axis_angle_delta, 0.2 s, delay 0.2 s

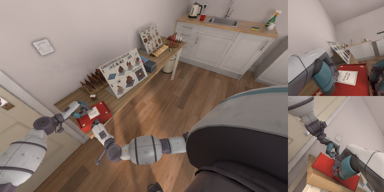R 589 30 819, 81 3 -59, 59 2 81, 0, tips 21 51 153, 30 66 155, 6 64 154. L 721 25 856, 4 -65 -76, -54 63 -56, 0, tips 29 -55 100, 25 -62 154, 8 -54 93. Base. Camera 135 -46 1508, 53 -38 -76, -58 -81 0

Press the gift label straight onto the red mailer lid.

right position: 0.0 0.0 0.1; thumb: 0.0 0.4 -0.1; index: 0.0 -0.4 -0.1; middle: 0.0 0.0 0.0
left position: -2.9 -0.2 -0.5; rotation: 0.81 0.51 -0.29 0.4; thumb: 0.0 0.0 0.0; index: 0.1 0.5 -0.2; middle: 0.0 0.0 0.0
base: 0.0 0.0 0.0
